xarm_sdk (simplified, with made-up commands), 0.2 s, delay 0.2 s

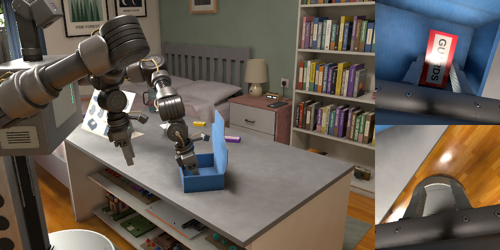R 362 -98 756, 18 7 -98, 7 -100 -6, 44. L 589 -24 633, 34 3 -94, 10 -99 0, 47. Base. Camera 564 -1148 1209, -1 95 -31, 100 0 -3
right.set_servo_cartesian([362.2, -98.3, 755.5, -176.5, -10.8, 3.2])
right.set_gripper_position(344)
left.set_servo_cartesian([588.7, -24.2, 633.1, 179.8, -19.9, 6.0])
left.set_gripper_position(360)
base.move(0.0, 0.0, 0.0)

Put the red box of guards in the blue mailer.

right.set_servo_cartesian([362.1, -98.0, 755.6, -176.5, -10.8, 3.2])
left.set_servo_cartesian([587.7, -24.6, 640.2, 179.8, -19.9, 6.0])
left.set_gripper_position(476)
